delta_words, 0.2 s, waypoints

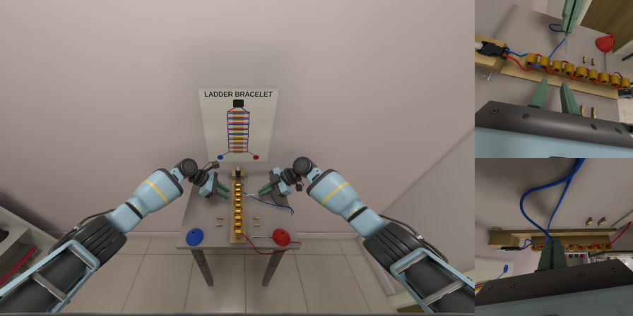R 104 552 425, -71 71 0, 15 14 -98, 3. L -47 562 428, 71 71 -1, 1 -2 -100, 26. Base. Head 0 40. Camera 620, 0 64 77, 100 0 0

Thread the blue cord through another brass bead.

R down 8 away 1 tipnear 7 cw 6 close 3 L left 2 down 3 away 1 tipaway 1
